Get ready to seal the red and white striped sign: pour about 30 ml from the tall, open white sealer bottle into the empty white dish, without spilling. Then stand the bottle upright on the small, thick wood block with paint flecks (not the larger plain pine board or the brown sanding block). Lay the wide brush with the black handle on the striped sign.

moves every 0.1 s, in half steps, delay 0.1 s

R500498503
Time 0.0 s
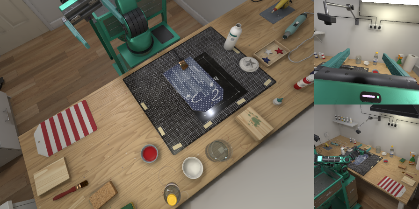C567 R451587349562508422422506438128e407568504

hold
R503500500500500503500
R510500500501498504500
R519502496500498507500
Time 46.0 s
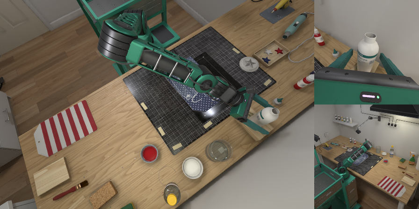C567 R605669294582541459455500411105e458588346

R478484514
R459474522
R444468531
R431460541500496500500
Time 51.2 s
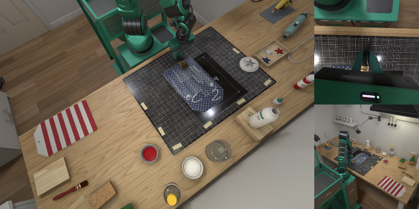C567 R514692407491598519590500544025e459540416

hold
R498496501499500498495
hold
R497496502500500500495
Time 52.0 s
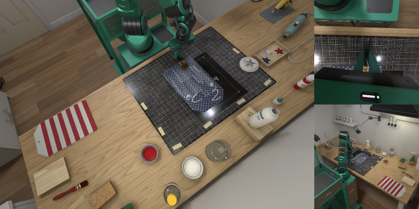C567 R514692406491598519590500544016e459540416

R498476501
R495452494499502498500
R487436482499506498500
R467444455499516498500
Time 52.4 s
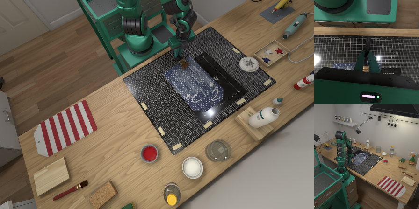C567 R513686405491598518590500543016e460538425

R449462426500526500500
R437482410500532500500
R432492406498534501500
R431496405496534501500
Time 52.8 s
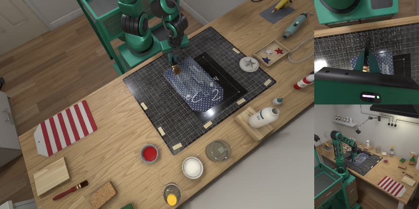C567 R504680389496598520597499525016e461537437

R429496406496534501500e444510400
R423494408496534501500e439512403
R417494412496534501500
R410494424496532501500
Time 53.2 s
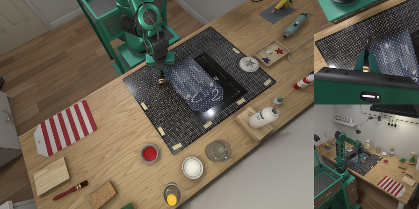C567 R488680369501598518600499500016e454538427

R401496431497532502500
R390494441498532501500
R384494449498532501500
R381494455497530502500
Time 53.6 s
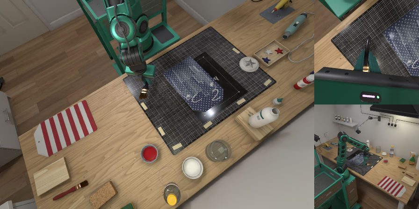C567 R467679354505598517597499477016e447539421

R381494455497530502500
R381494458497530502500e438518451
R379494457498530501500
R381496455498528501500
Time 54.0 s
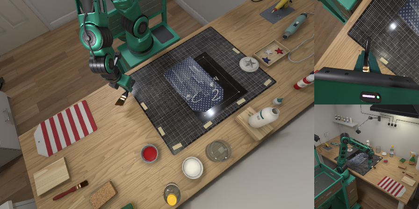C567 R445678346507599514591499458016e438541417

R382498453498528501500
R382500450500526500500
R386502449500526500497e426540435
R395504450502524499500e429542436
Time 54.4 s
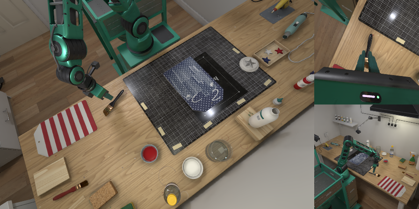C567 R417678334511599512579499438012e426545410

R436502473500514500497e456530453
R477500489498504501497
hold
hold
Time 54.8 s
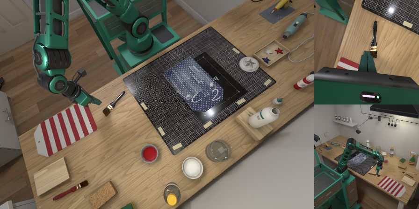C567 R406679328512599512573499432001e417549404

R507500507498500501540
R518504511497498502540
R534508520493496507540
R547512528490494510540
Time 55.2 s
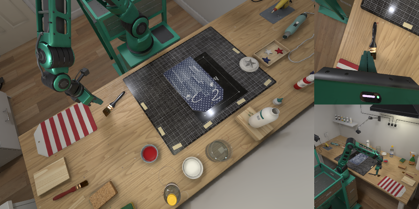C567 R409680330511599510574499432001e418548405

R555514532490494510540
R555516532490494510540
R551520530490494510536
R540526525490496507500
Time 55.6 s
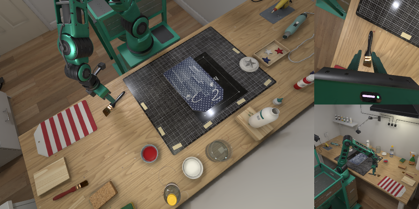C567 R420683336502600503577500436041e428544411

R523534515495498504500
R510538507
R501534502
R498526501500500500495
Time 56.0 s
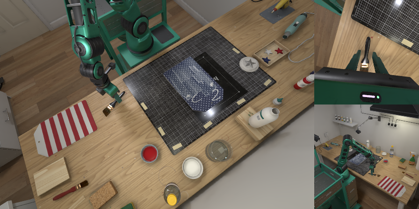C567 R425691338500600500578500437045e430543411

R497516502
R497508502
Re481514474
hold
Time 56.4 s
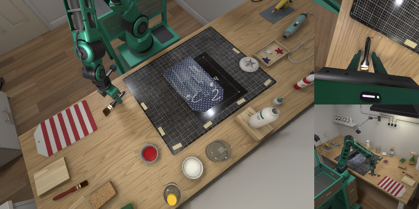C567 R425694338500600500578500437040e428545408

hold
R498500504500500500493
hold
R500500503500500500493
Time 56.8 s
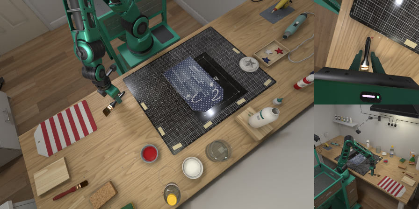C567 R425694338500600500578500437033e427545408

hold
R500500503500500500493
hold
R498500501500500500493
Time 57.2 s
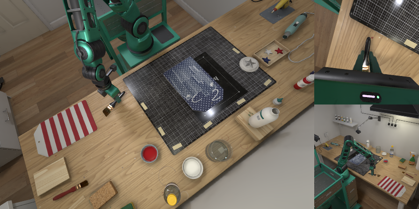C567 R425694338500600500578500437019e427545408

hold
R497500502500500500493
hold
hold
